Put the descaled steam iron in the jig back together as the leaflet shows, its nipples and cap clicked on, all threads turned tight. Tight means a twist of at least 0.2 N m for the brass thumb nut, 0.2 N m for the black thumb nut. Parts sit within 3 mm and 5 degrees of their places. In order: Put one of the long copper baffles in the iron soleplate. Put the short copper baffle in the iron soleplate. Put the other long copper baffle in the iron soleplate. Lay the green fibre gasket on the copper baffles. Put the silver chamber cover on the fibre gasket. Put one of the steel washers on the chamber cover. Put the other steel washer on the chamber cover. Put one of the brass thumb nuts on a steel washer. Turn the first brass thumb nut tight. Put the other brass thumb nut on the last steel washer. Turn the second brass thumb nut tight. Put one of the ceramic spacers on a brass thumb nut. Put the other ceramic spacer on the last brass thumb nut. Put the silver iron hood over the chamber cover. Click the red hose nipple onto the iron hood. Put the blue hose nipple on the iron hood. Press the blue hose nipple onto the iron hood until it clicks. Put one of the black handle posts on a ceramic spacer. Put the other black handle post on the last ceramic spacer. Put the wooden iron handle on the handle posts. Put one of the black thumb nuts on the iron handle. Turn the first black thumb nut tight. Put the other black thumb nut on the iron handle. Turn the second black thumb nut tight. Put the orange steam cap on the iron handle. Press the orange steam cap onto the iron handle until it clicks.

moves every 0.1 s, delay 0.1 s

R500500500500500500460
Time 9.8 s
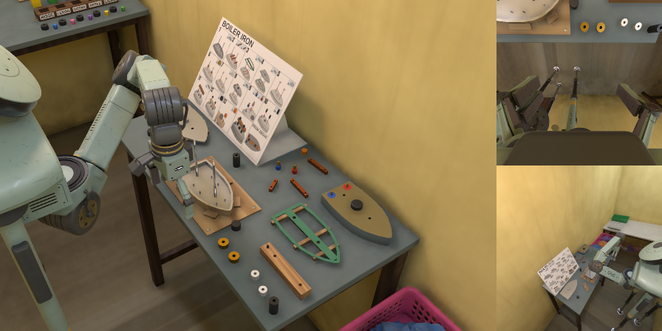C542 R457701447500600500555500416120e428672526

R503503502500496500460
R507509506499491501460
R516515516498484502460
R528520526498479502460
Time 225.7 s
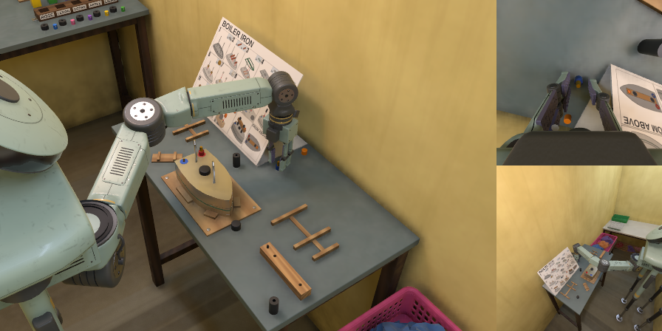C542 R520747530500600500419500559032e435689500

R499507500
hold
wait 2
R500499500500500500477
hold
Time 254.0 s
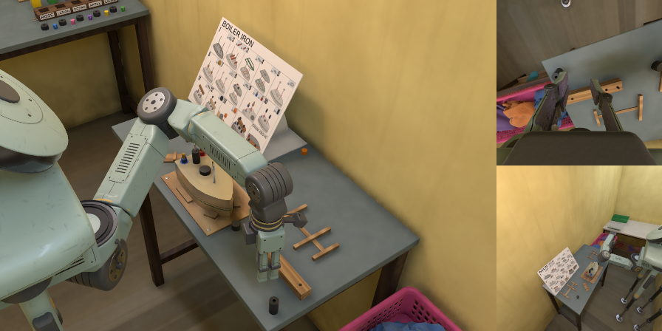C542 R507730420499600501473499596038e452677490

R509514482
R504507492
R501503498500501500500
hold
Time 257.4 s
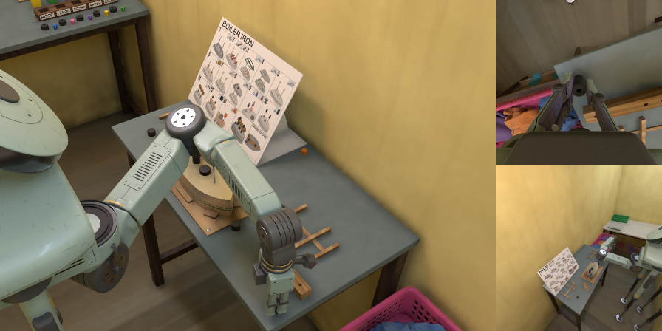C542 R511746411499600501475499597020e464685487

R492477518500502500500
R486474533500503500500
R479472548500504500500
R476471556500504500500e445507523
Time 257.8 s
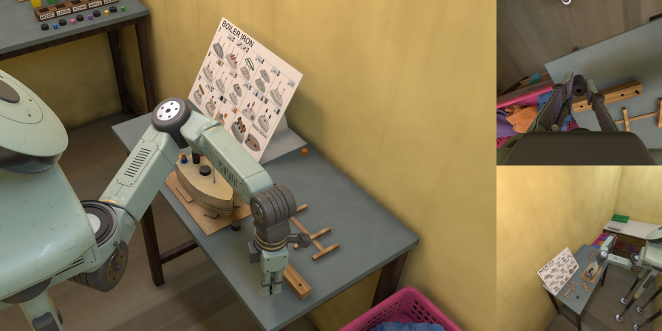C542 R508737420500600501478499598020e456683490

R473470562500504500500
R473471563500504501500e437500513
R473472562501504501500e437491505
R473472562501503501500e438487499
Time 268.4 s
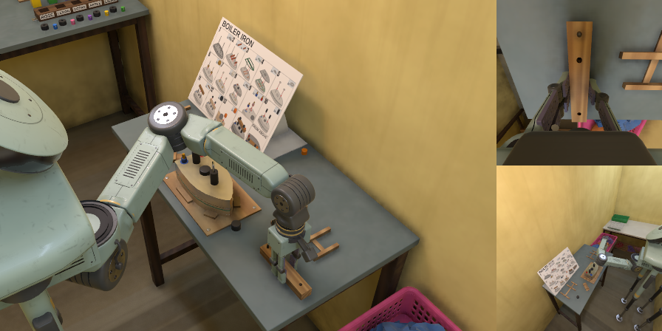C542 R520749436499600500583500555030e451688494

hold
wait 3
R500493500500498500500
R499487501500495500500
R496482506500485500500
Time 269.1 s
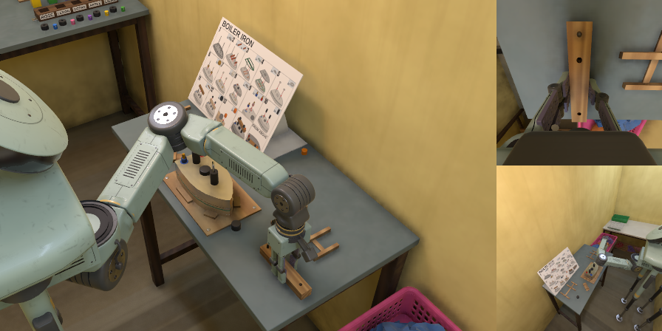C542 R520747436499600500582500557030e451687494

R491481512500474500500
R486479520500465500500
R481476526501461500500e466483504
R477474531501460500500e464495508
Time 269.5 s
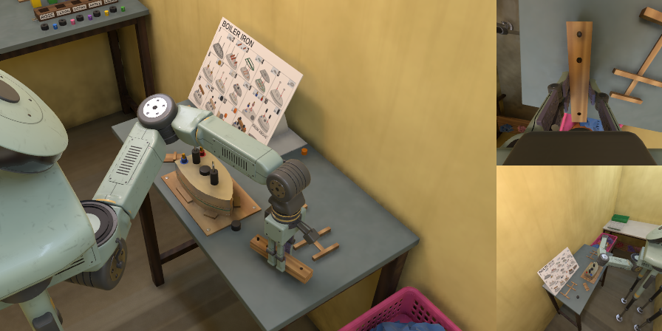C542 R516739442500600500554500584030e441680495

R476474533500461500500e462497507
R475475534500461500500e460491503
R475476534500462501500e459482497
R474476534500461500500e458481494
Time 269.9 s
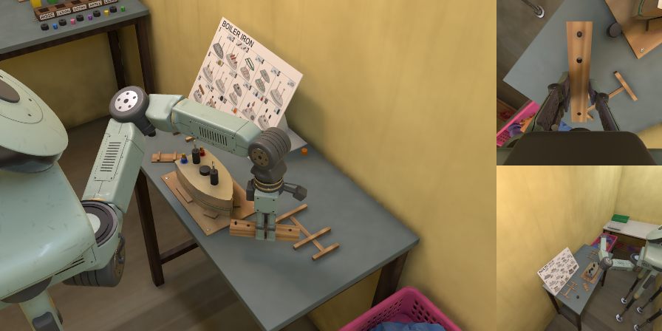C542 R506729455500600500501500600030e424677497

R474476535500462500500e462491496
R474477536501462500500e466499498
R474478536500462501500e468496495
R474479535500462501500
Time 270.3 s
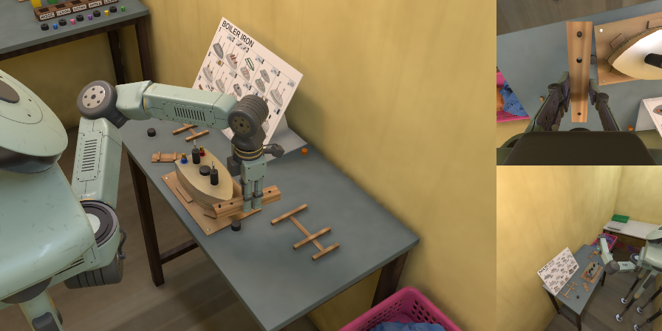C542 R496720468500600500455500589030e412675496

R474479535501462500500
R474481536501462500500e472496492
R474482536500461500500e477502495
R475484536500460500500e481507498
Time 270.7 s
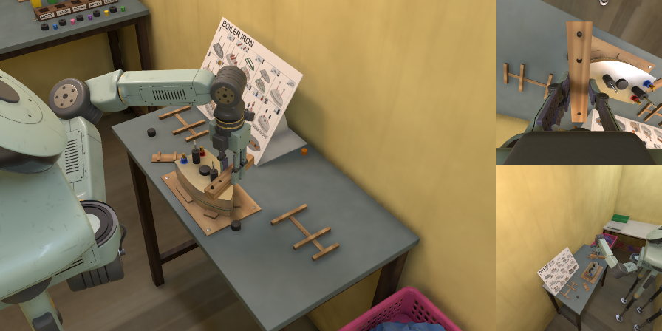C542 R484710485500600500411500546030e396672492

R475486534500460501500e482503496
R476490533500459501500e483502495
R477494531501460500500e485503496
R481500526501462500500e486503496
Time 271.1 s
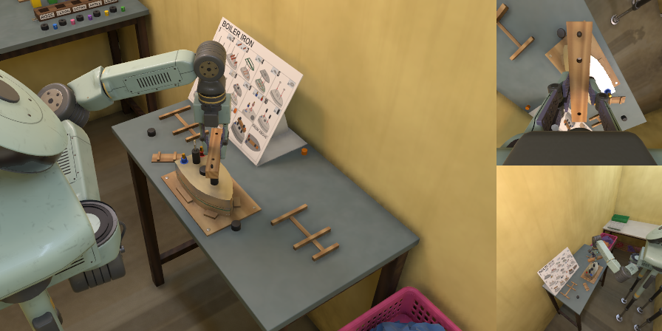C542 R475706497500600500400500497030e390673490

R486505519501467500500e490505498
R492508511500476501500e494505500
R496509506500484500500
R499506502
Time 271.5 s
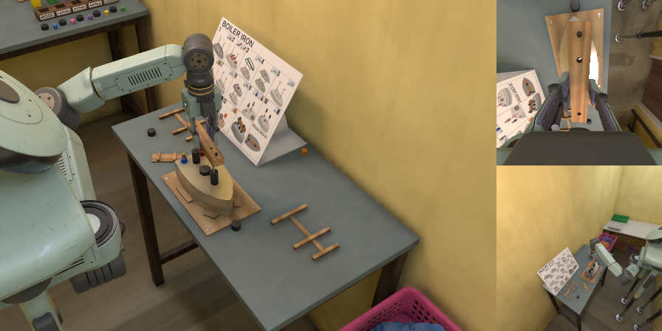C542 R469707506499600500414500450030e385675490

R500502500500498500500
hold
R500500500
hold
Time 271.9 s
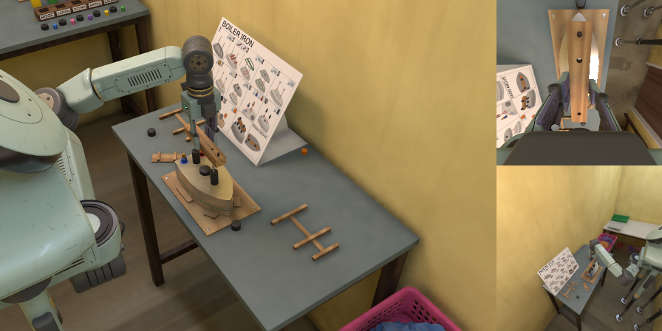C542 R469708506500600500416500446030e385675490

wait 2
R500505499
R500510499
R500512500
R500509501
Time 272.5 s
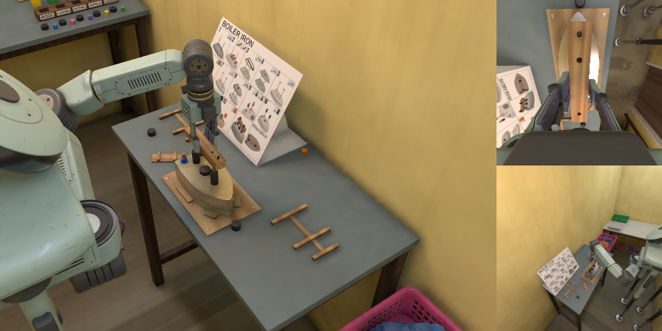C542 R469711506500600500416500446030e384676490

R500505500
hold
R500500500
hold
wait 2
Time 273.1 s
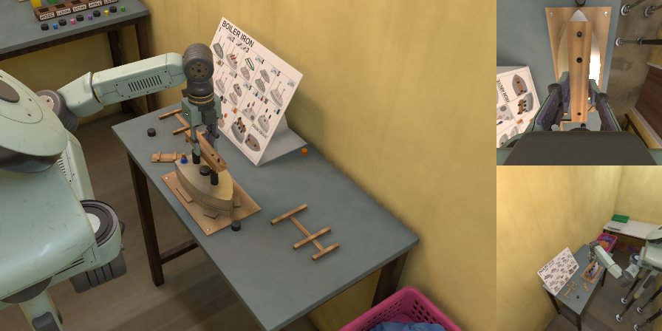C542 R469713506500600500416500446030e384677490

R500503500
R500506500
R500508500
R500507500
R500505500
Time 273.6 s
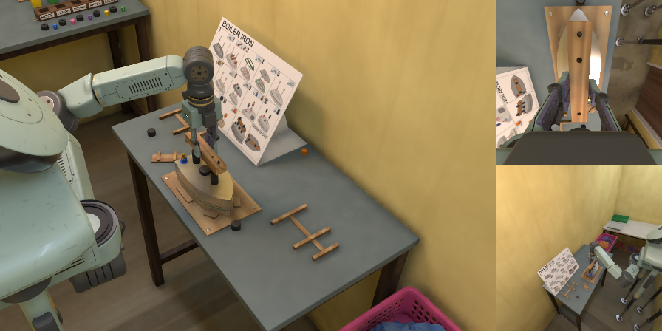C542 R469715506499600500416500446030e384678490

hold
hold
R499500499
hold
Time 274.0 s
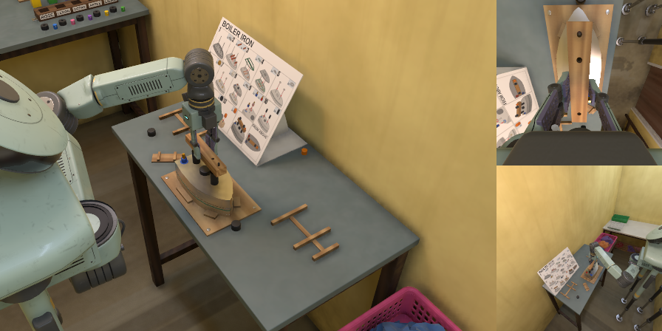C542 R469716506499600501416500446030e383678490

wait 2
R500500500
R500500501
R500500502
R500500501
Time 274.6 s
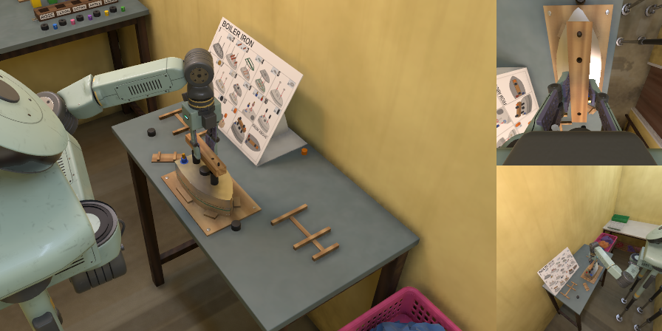C542 R469716506500600500416500446030e383678490

hold
R500501499
hold
hold
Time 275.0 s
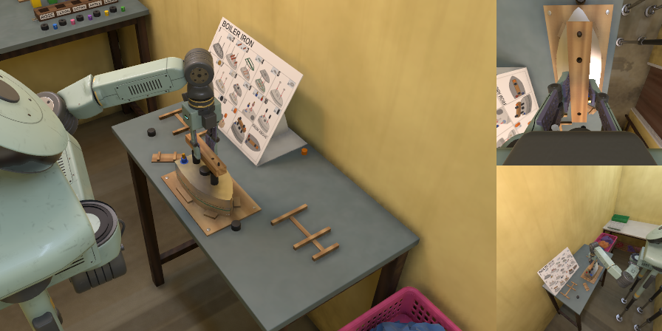C542 R469716506500600500416500446030e383679491

hold
R500505500
R500510500
R500512500
R500509500
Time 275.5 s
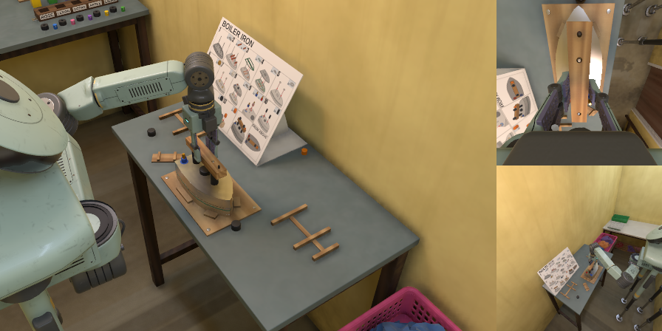C542 R469719506500600500416500446030e383680491

hold
hold
R500500500
hold
R500500500500500500510
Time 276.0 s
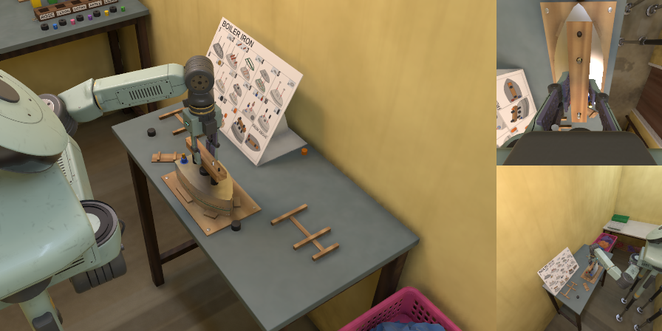C542 R469721506500600500416500446030e383681491

R500500500500500500506
hold
hold
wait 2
R500491500500500500507
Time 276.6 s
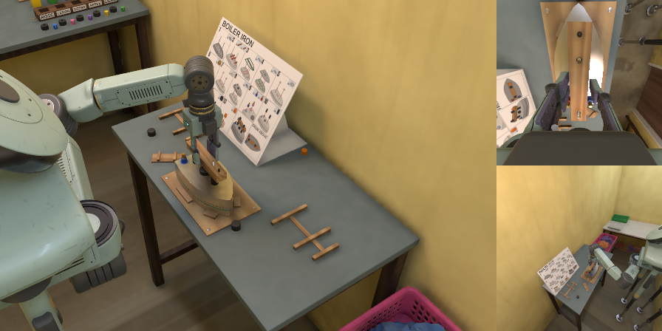C542 R469721506500600500416500446036e382681491

R500480499
R501471498500502500500
R503469495500504500500
R509475485500508500500
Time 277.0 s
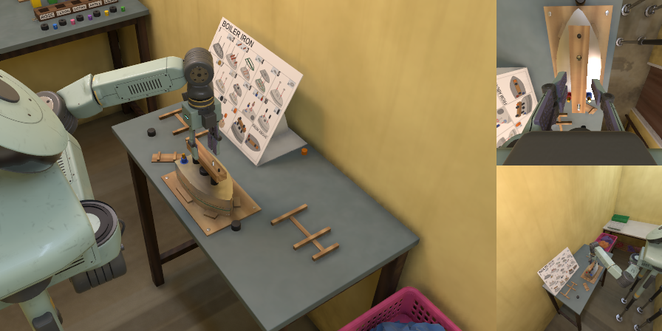C542 R469714506500600500415500447043e384677490

R517483473500512500500e516493503
R525497461500515500500e520498507
R528511455500516500500e523501509
R528525454500516500500e524505510
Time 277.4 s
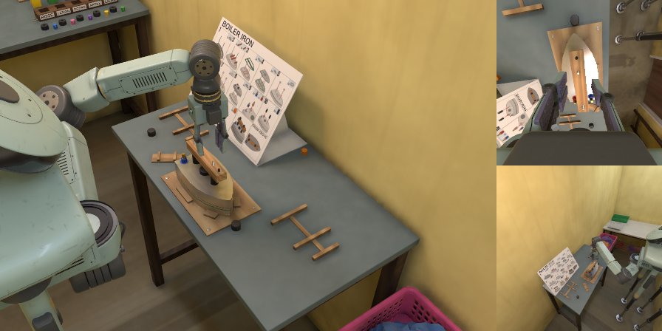C542 R477708494500600501407500463043e392674492

R527535457500516500500
R523544464499514500500
R518547472499511500500
R512547480499509500500
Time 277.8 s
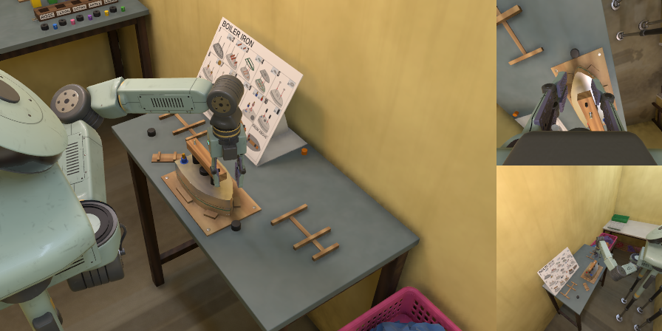C542 R486720479499600501402500482043e399677495

R507541488500507499500
R503531495500504499500
R501521498
R500510500
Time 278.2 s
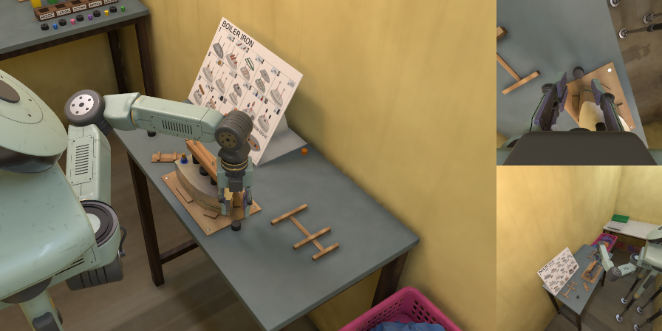C542 R489737473500600501400500492043e403683498

R500503500500501500500
hold
hold
hold
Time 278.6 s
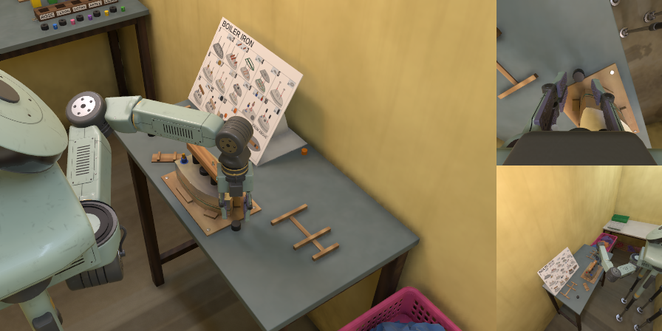C542 R489739473499600501400499493043e403684499

R500511500e500509503
R500522500
R500525500
R500519500
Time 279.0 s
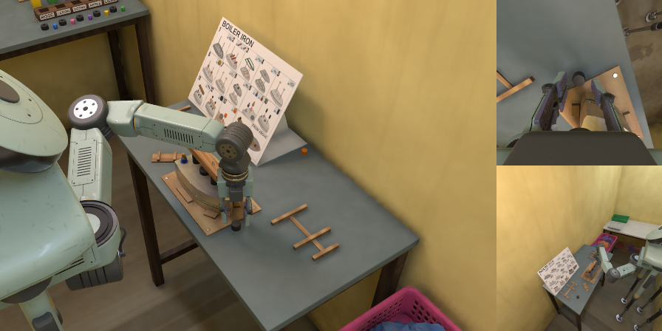C542 R489745473499600501400499493043e404687500

R500510499
R500503500
hold
hold
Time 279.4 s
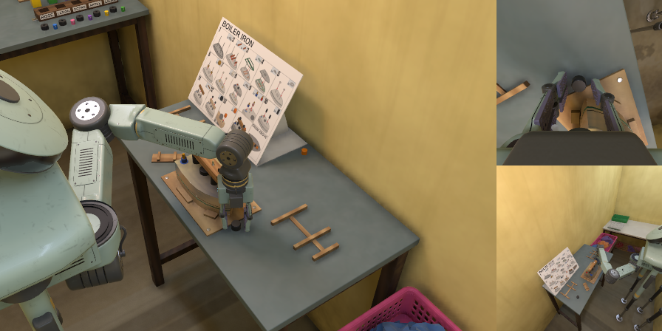C542 R489749473499600501400500493043e404689500

R500500500
hold
R500500500500500500480
hold
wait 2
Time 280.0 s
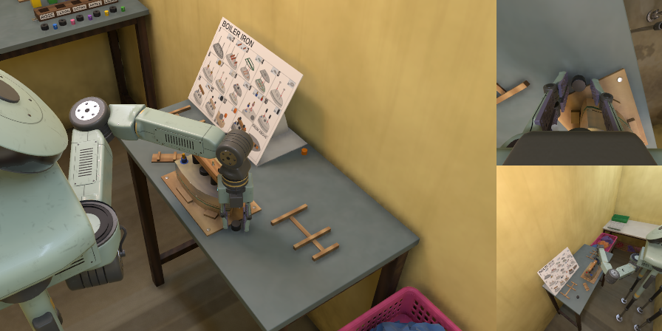C542 R489749473499600501400500493036e404689500

hold
hold
hold
R500500500500500500496
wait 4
R500490500500499500500
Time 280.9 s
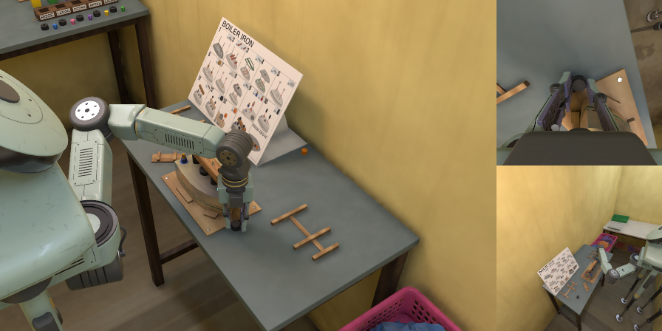C542 R489749473499600501400500493025e404689500

R499477500500498500500
R498459502500494500500
R497448505500489500500
R494440511500484500500
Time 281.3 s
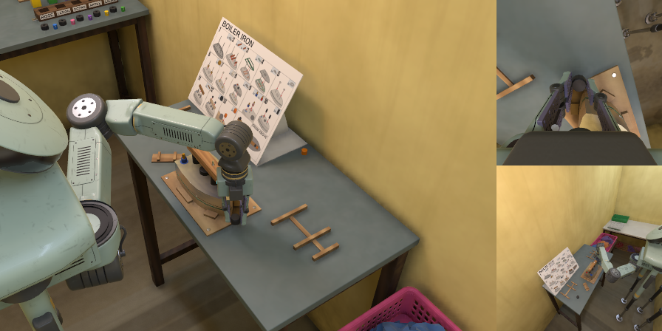C542 R489737473500600501401500487025e402681497

R490443516500480500500e489474487
R486448523499475500500
R483454528499470500500e485480486
R481463531500467501500e485491491
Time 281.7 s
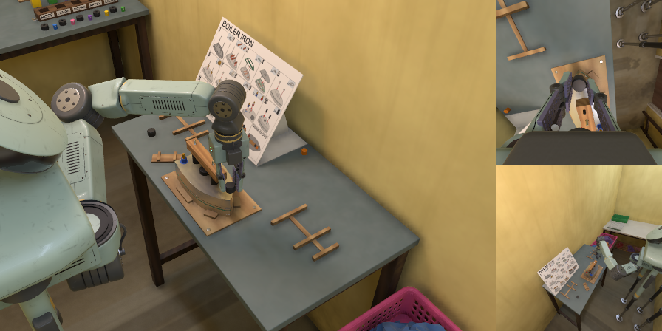C542 R485717479500600501407500462025e398674493

R480471533501466501500e488501497
R482481530501468500500e490506500
R485489525500472500500e491502498
R490495516500479500500e494499497
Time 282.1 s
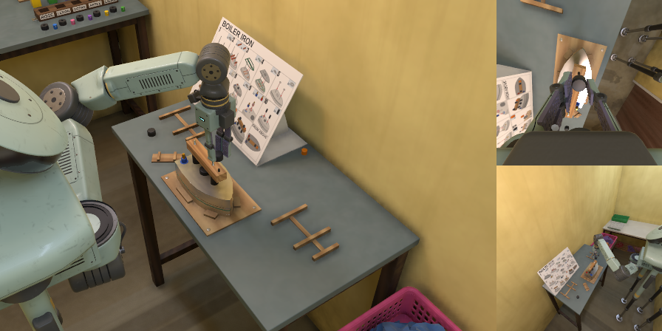C542 R478704492500600500435500424025e392672491

R494498509500485501500e498502500
R498499504501492500500e501504502
hold
R500500500500500500500
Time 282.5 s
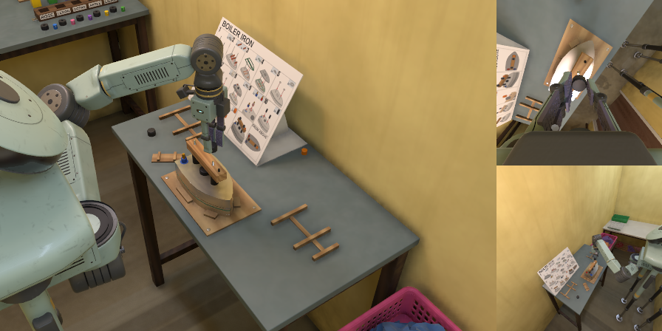C542 R475702497500600500454500411025e391673491

hold
hold
hold
hold
R500511500
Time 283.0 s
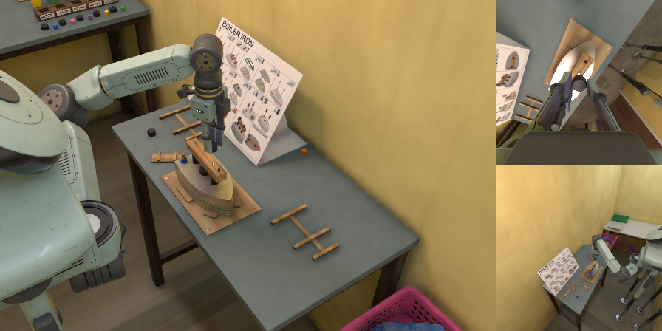C542 R475702497500600500454500411025e391674491

R500521500
R500524500
R500520500e494502499
R500516500e494496496
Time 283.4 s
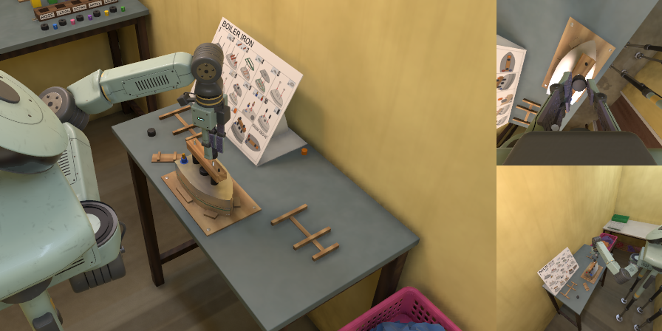C542 R475709497500600500454500411025e390676492

R500512500e495493495
R500507500
hold
hold
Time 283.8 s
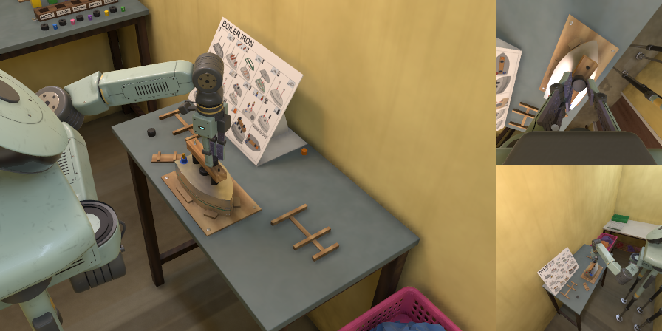C542 R475714497500600500454500411025e388675490

hold
R500499500500524500500
R500499500500548500500
R500499500500560500500e503513507
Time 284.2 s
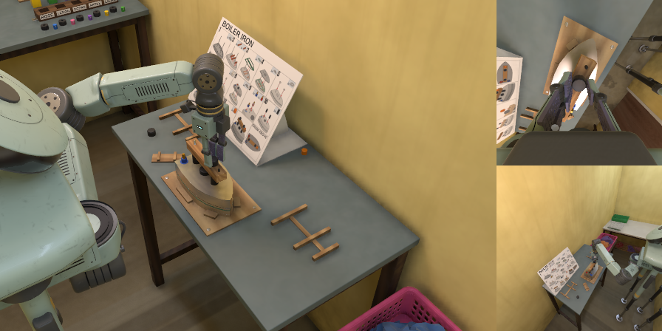C542 R475714497499600500429500430025e388678492

R500499500500561500500e502506503
R500499500500560500500e501501501
R500499500500560500500e500500500
R500499500500561501500e501499500
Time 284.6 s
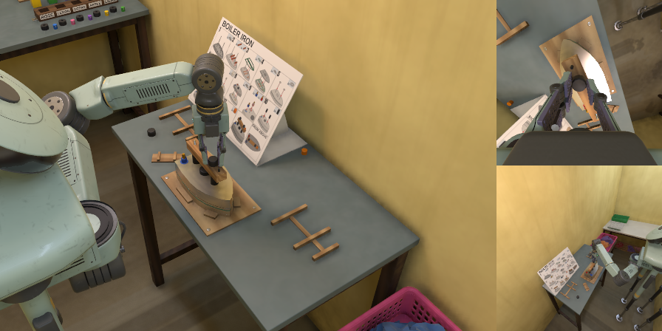C542 R475714497500600501400500498025e389680493

R500499500500560501500e501497499
R500499500500562501500e501497499
R500499500500561500500e501502501
R500499500500560500500e501500500
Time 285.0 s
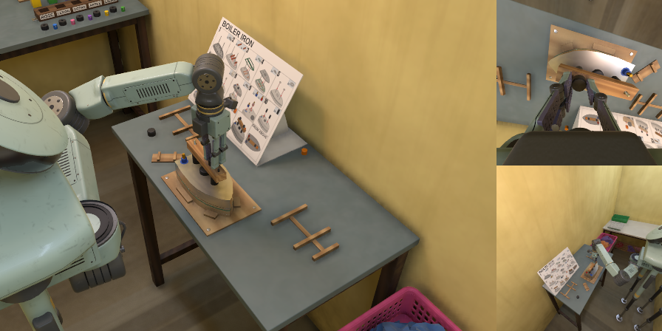C542 R475714497500600501442499581025e389680493

R500499499500560501500e502503502
R500499499500562501500e501498500
R500499499500561501500e500495498
R500499499499561500500e500498499
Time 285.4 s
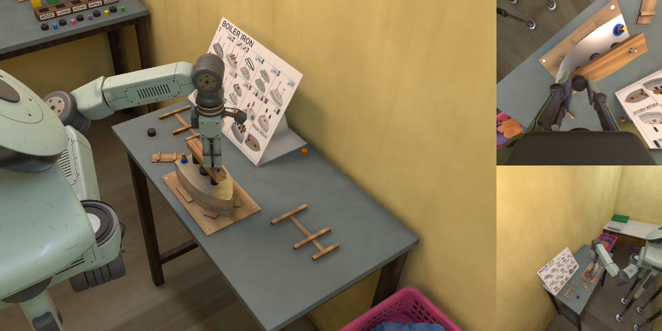C542 R475714497500600501523499597026e389680493

R500499499499561501500e500498499
R500499499499562501500e502503502
R500499499500561501500e501501501
R500499499499560501500e501499500
